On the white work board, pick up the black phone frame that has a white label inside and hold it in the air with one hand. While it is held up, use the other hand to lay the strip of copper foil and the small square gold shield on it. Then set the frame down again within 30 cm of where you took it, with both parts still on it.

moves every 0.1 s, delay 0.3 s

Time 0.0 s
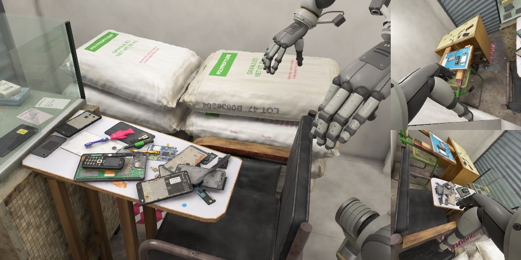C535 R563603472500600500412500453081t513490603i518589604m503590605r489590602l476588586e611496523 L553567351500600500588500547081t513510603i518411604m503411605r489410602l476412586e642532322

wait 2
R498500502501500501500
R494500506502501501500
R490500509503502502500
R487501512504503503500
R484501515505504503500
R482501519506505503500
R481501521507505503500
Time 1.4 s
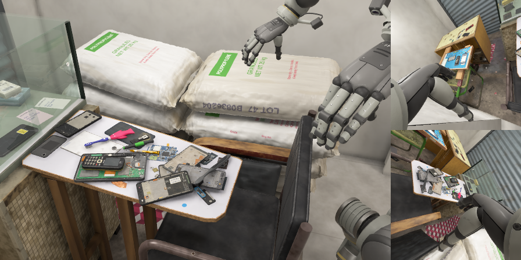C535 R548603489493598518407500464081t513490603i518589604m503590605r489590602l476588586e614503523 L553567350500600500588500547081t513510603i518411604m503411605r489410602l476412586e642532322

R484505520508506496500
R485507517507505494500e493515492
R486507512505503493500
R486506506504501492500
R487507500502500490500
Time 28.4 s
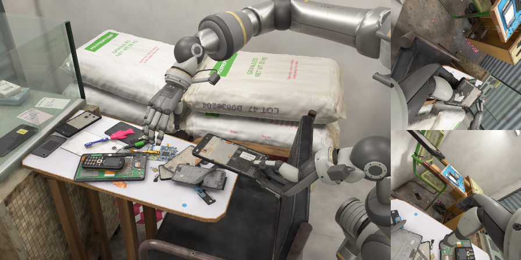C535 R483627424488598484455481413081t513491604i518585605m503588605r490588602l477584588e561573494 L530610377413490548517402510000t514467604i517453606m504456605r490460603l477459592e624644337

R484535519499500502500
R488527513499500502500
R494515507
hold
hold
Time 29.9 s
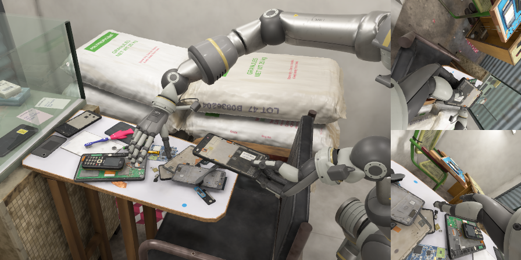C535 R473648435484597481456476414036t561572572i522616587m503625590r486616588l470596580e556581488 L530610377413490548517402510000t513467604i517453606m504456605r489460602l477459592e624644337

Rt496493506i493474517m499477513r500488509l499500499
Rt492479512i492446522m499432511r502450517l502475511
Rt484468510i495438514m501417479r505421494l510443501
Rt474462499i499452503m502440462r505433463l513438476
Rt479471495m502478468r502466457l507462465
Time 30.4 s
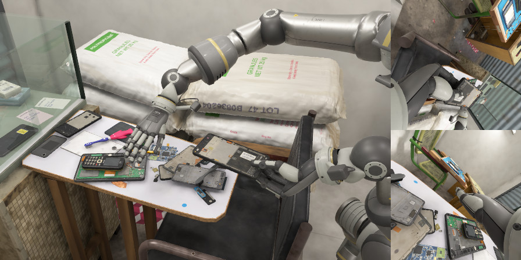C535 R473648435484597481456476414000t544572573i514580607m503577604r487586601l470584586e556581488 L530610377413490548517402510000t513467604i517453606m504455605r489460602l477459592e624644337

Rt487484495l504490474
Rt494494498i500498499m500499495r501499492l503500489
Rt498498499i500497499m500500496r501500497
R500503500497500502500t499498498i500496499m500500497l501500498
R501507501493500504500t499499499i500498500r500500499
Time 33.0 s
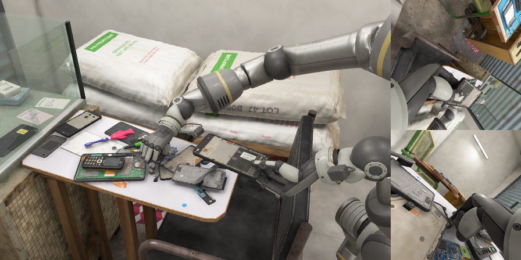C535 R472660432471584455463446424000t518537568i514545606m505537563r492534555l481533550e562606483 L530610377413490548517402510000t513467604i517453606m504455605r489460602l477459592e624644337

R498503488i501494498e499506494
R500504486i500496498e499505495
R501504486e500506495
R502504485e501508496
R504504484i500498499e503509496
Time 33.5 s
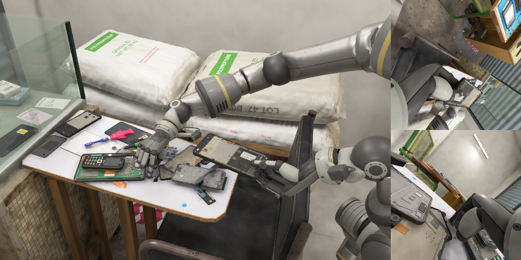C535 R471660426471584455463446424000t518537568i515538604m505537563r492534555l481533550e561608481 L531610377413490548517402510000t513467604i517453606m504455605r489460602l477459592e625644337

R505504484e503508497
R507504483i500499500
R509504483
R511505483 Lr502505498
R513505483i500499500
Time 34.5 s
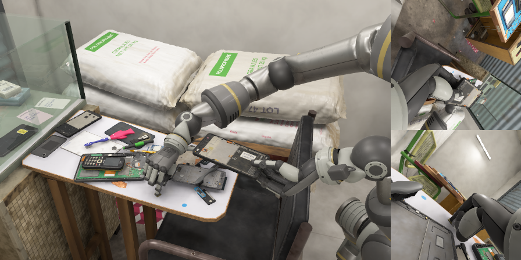C535 R480660410471584455463447424000t518537568i514541605m505537563r492534555l481533550e565612482 L530610377413490548517402510000t513467604i517453606m504455605r490460602l477459592e625644337

R482477509502502500500i500501500e489482502
R470481514503504501500e484485495
R461486518504504502500i499501500e483493488
R459491520504504501500e481498481
R458492520504504501500e479498478
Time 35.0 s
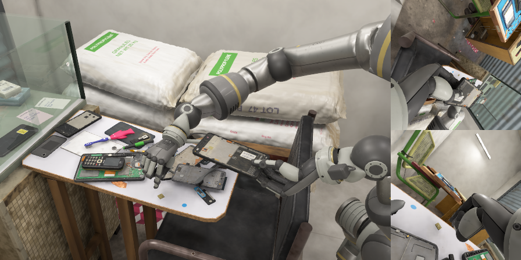C535 R473651413469585458461448424000t518537568i515538604m505537563r492534555l481533550e561605483 L530609377413490548517402510000t513467604i517453606m504456605r490460602l477459592e624644337

R462491518503504502500e480497477
R471494513503503502500
R482496509502502501500
R492498505
R497500501
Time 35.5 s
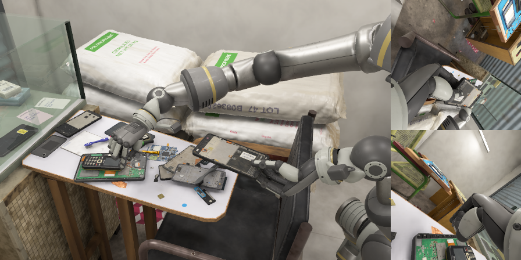C535 R453646422464587466458452423000t518537568i515538604m505537563r492534555l481533550e551604472 L530610377413490548517402510000t513467604i517453606m504455605r490460602l477459592e624644337

R499501500
hold
hold
R503510497
R505520494
R506525492
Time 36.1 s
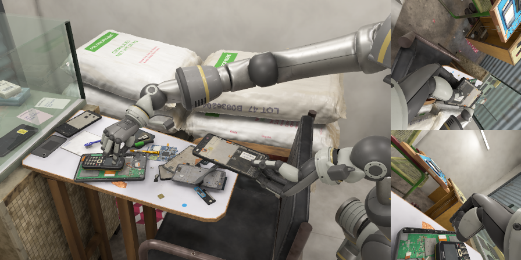C535 R450646424464587467457453423000t518537568i515538604m505537563r492534555l481533550e549603469 L530610377413490548517402510000t513467604i517453606m504456605r490460602l477459592e624644337

R505524493
R504520496
R501514498
R500511500
R500509500
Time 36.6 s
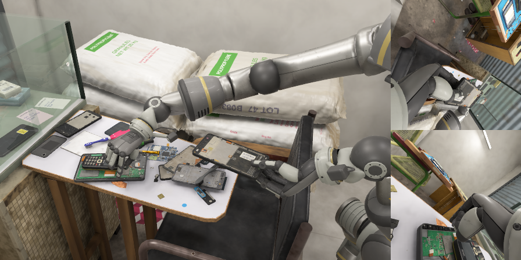C535 R453657420464587467457452423000t518537568i515538604m505537563r492534555l481533550e550609466 L530610377413490548517402510000t513467604i517453606m504456605r490460602l477459592e624644337

hold
R501506500i500502501
R502506498
R504506496i500502501
R504506494501500500500i500502500
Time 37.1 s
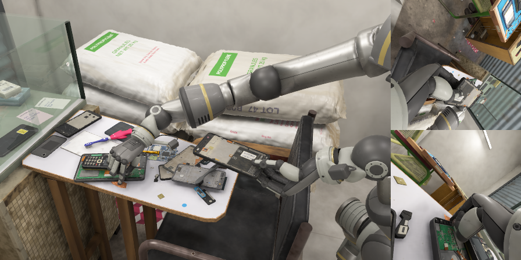C535 R453659420463587466457452424000t518537568i515538604m505537563r492534555l481533550e550611464 L531610377413490548517402510000t513467604i517453606m504456605r490460602l477459592e624644337

R505505495i500499500
R507505495
R508505495
R510504495i500496499
R512504495
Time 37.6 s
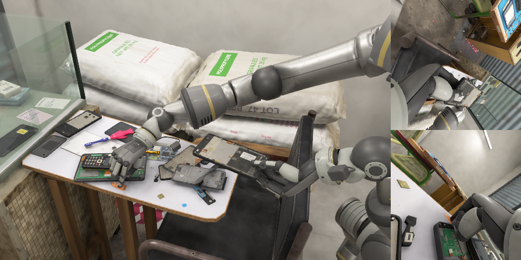C535 R455660418463587467457452424000t518537568i514543606m505537563r492534555l481533550e552612467 L531610377413490548517402510000t513467604i517453606m504456605r490460602l477459592e624644337

R513504495e507497513
R514504495i501494498e506496512
R514504496i501494498
R514504496i501494498
R513505495
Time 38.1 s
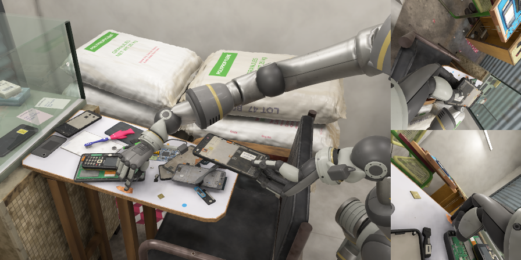C535 R461660416463587467457452424000t518537568i514544606m505537563r492534555l481533550e556611473 L530610377413490548517402510000t513467604i517453606m504456605r490460602l477459592e624644337

R514505495i501495498
R514505495i501494498
R514505495 Lt500480491m500501500r500504497
R514505495i501494498
R513503496i501493498
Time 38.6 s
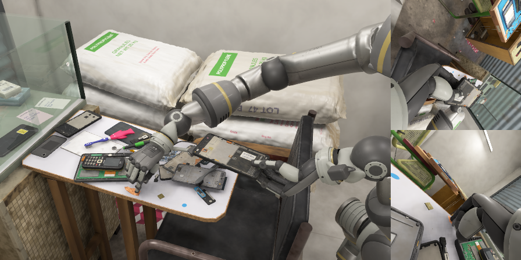C535 R467659414462586467457452424000t518537568i514542605m505537563r492534555l481533550e559609478 L531610377413490548517402510000t513467604i517453606m504456605r490460602l477459592e625644337

R508495498
R502485499501499498500
R497483499504497496500i500501500
R495488501508495493500i499503501
R493493503510494490500i499504501 Lm500503499r501503498
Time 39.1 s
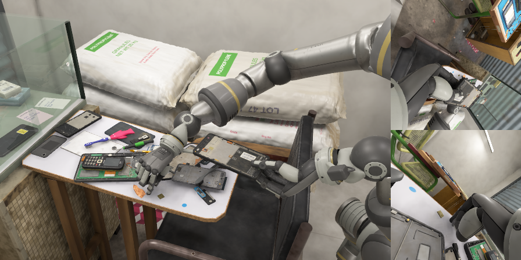C535 R473658412463587467457453423000t518537568i515536603m505537563r492534555l481533550e560605482 L530610377413490548517402510000t513467604i517453606m504455605r489459602l477459592e624644337

R492495502511494490500
R492496501511494490500i500501501
R493496502511494490500e481491482
R493497502511493490500i500501500e481491479
R493496501511493490500i500502501
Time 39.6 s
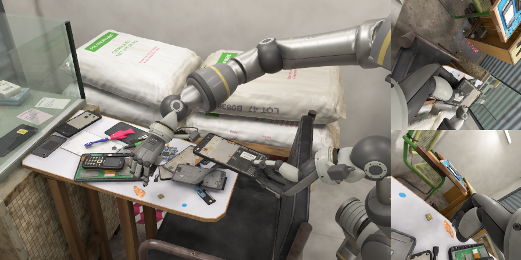C535 R470653413480596479459473413000t518537568i515538604m505537563r492534555l481533550e551597477 L530610377413490548517402510000t513467604i517453606m503455605r489459602l477459592e624644337

R494497500509495492500i500501501
R496498501506497495500
R498499501503498497500
hold
hold
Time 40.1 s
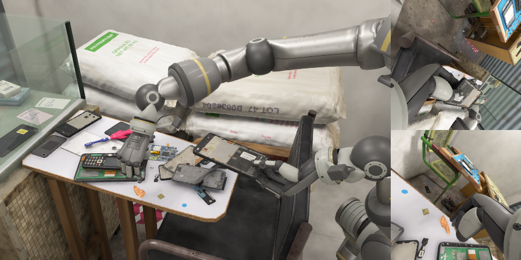C535 R467651414499600497467497406000t518537568i515540605m505537563r492534555l481533550e543594467 L530610377413490548517402510000t513467604i517453606m503455605r489459601l477459592e624644337

Lr501502499
hold
hold
Rt500500502i499503501
Rt499499515i498515504
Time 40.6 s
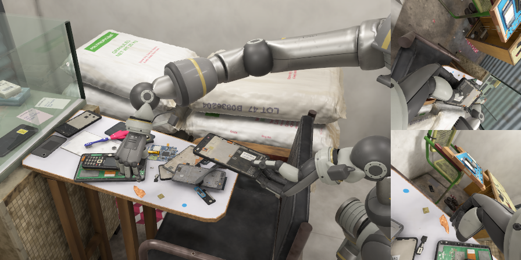C535 R467651414500600498468498405000t518537568i515540604m505537563r492534555l481533550e543593466 L530610377413490548517402510000t513467604i517453606m503455605r490458602l477459592e624644337

Rt497484532i497532503
Rt496464533i499540499
Rt497456520i500535496l501500500
hold
Rt499485498i500510497
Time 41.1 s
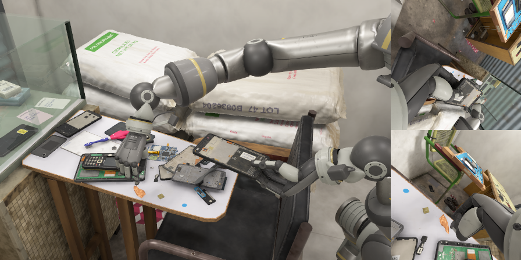C535 R467651414500600498468498405007t516530592i512562608m505537563r492534555l481533550e543593466 L530610377413490548517402510000t513467604i517453606m503455605r490458602l477459592e624644337

Rt499494498
hold
R500501500t500506501i500497501
R500501500500501500500t500510498i500494502 Lt500481492m500504498
R500501500500502500500t500513492i500491498
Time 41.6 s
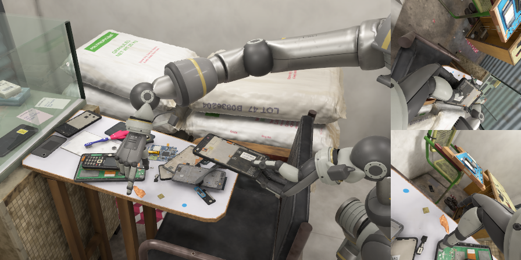C535 R467651414500600498468498405060t513491603i513589604m505537563r492534555l482533550e543593466 L530610377413490548517402510000t513467604i517453606m503455605r490458602l477459592e624644337

R500501500500503500500t500512488i500489493
Rt500511489i500490489
R500501500500502500500t501510494i500491489
R500502500500502500500t501510497i500491493
R501502500500502500500i501491497
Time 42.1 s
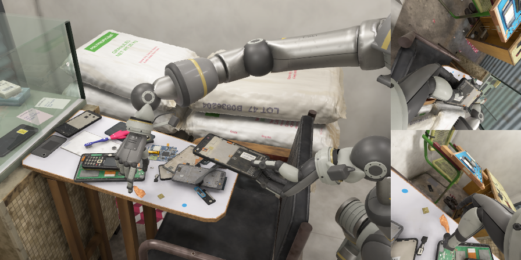C535 R466651414499600498465498406037t513507595i513575601m505537563r492534555l482533550e543593466 L530610377413490548517402510000t513467604i517453606m503455605r490458602l477459592e624644337

R500501500500502500500t500501499i500501500
R500501500500502500500t500502499i500500499m500500498r500500498l500500498
R500501499500502500500t500499500i501497499m500499500r500500501l500500499
R500501500500502500500t500501501i501495500m500500501r500500501
R500501500500502500500t500498500i500499500m500500501r500500501l500500501 Lr500502499
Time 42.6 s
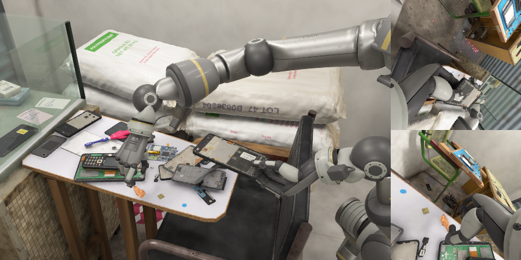C535 R466652414499600498461498408022t514517590i513566592m505537562r492534555l482533550e543594467 L530610377413490548517402510000t513467604i517453606m503455605r490458602l477459592e624644337

R500501500500502500500t500502500i500498500m500500499r500500499l500500499
R500501499500502500500t499500500m500500499r500500499l500500501
R500501499500503500500t499500500l501500500
R500501500t500501499i500497499m500500499r500500499l501500499
R500501500500502500500t501500500i500499500m500500501r500500501l501500500
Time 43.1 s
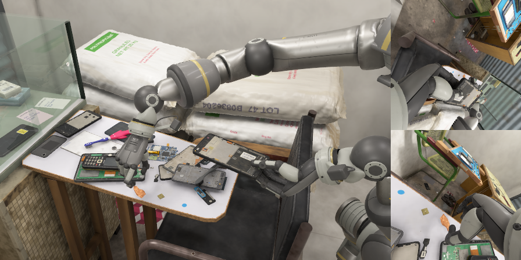C535 R467653414499600498458498409019t513518590i514562591m505536562r492534555l482533549e544594468 L530610377413490548517402510000t513467604i517453606m503455605r489458602l477459592e624644337

R500501500500502500500t501501500l500500501
R501501500500502500500i500501501
R501501500500502500500
R500501500500502500500
R499501500500502500500
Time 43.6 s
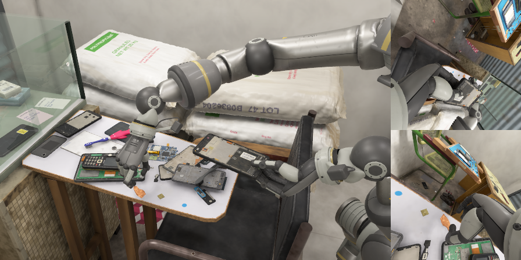C535 R467653414499600498454498411018t514518590i514560591m505536563r492534556l482533550e544594468 L530610377413490548517402510000t513467604i517453606m503455605r489458602l477459592e624644337

R500501500500502500500
R501501500500502500500
R500501500501502500500
R500501500500502500500
R500501499500502500500
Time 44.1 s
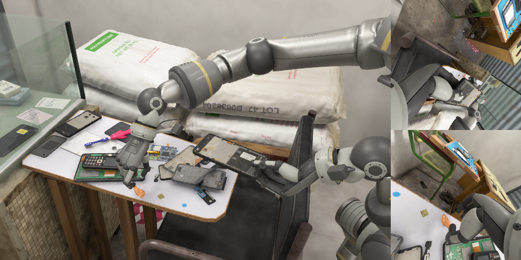C535 R467654414499600498451498413018t514519590i514560592m505536563r492534556l482533550e545594469 L530610377413490548517402510000t513467604i517453606m503455605r489458602l477459592e624644337

R500501500500503500500
hold
R500501500500502500500
R500501500500502500500 Lm501504497r500501500
R500501500500502500500
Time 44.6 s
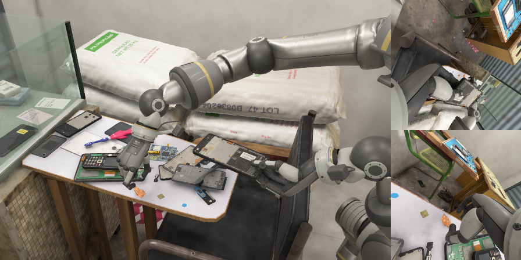C535 R467654414499600498447498415018t514519590i514561592m505536563r492534556l482533550e545594470 L530610377413490548517402510000t513467604i517453606m503455605r489458602l477459592e624644337

R500501500500502500500
R500502500500502500500
R500501500500502500500 Lm500505498r501503499
R500501499500502500500
R500501499500502500500
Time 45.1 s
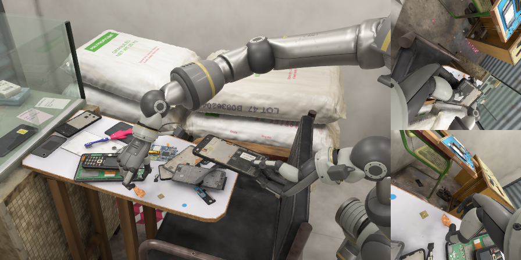C535 R467655413499600498444498417018t514519590i514561592m505536563r492534556l482533550e545594470 L530610377413490548517402510000t513467604i517453606m504455605r489457603l477459592e624644337

R500501500500502500500
R500501500500502500500
R501501500500502500500
R501501500500502500500
R500501500500502500500
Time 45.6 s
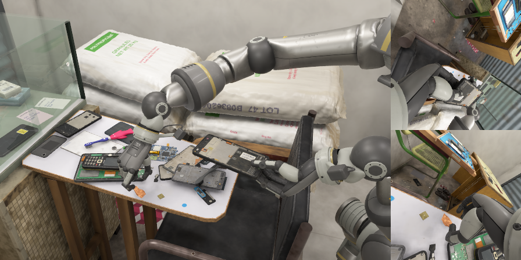C535 R467655413499600498441498420018t514519590i514561592m505536563r492534556l482533550e545594470 L530610377413490548517402510000t513467604i517453606m503455605r490458603l477459592e624644337

R500501500500503500500
R500501500
R500501500500502500500
R500501500500502500500
R500501500500502500500
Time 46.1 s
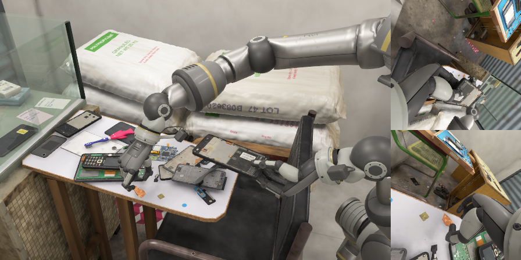C535 R467656413499600498437498422018t514519590i514561592m505536563r492534556l482533550e546593471 L530610377413490548517402510000t513467604i517453606m503455605r490458603l477459592e624644337

R500501500500502500500
R500501500500502500500
R500501500500502500500
R500501500500502500500
R500501499500502500500
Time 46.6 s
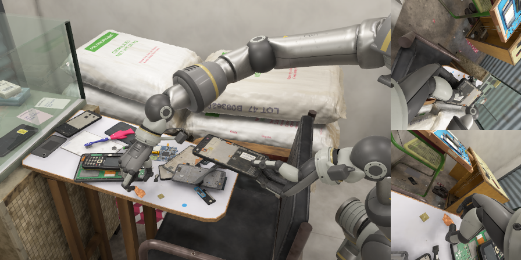C535 R467657413499600498434498425018t514519590i514561592m505536563r492534556l482533550e546593471 L530610377413490548517402510000t513467604i517453606m503455605r490458603l477459592e624644337

R500501500500502500500
R500500500500502500500
R500501500500503500500
hold
R500501500501502500500
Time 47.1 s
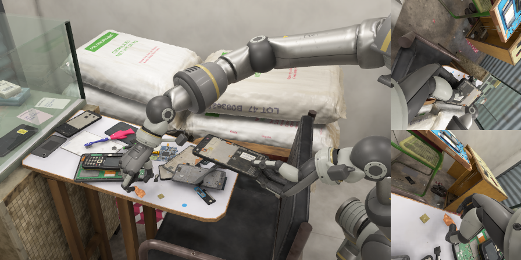C535 R467657413499600498431498428018t514519590i514561592m505536563r492534556l482533550e546593471 L530610377413490548517402510000t513467604i517453606m503455605r490458603l477459592e624644337

R500501500500502500500
R500501499500502500500
R500501500500502500500
R500501499500502500500
R500501500500502500500
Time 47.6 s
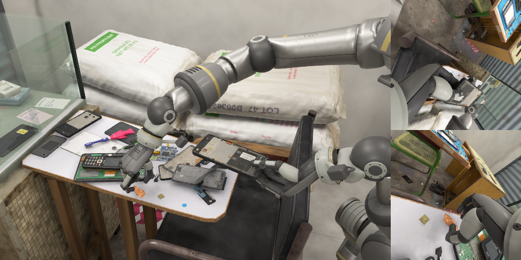C535 R467658413499600499428498431018t514519590i514561592m505536563r492534556l482533550e546593471 L530610377413490548517402510000t513467604i517453606m503455605r490458603l477459592e625644337

R500501500500502500500
R500501500500502500500
R501501500500502500500
R501503500500502500500
R500507500500502500500
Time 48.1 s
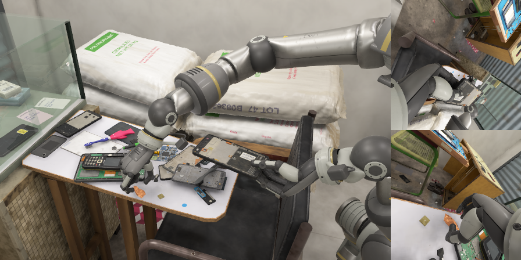C535 R467658413499600499426498433018t514519590i514561592m505536563r492534556l482533550e546593471 L530610377413490548517402510000t513467604i517453606m503455605r490458603l477459592e624644337

R500510499e498501497
R500511500
R499508500t500503501i500496500
R500504500t500505500i500495500
Ri500495500
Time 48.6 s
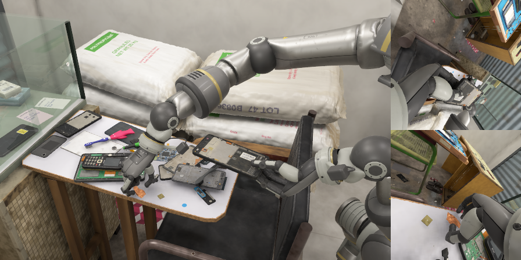C535 R467662413499600499424498435018t514519590i514561592m505536563r492534556l482533550e546594471 L530610377413490548517402510000t513467604i517453606m503455605r490458603l477459592e624644337

Ri501495500
Ri500495500
Rt500502500i500495500
Rt500499500i500499500m500500499r500500499l500500499
Rt500500499i500499499m500500498r500500498l500500498
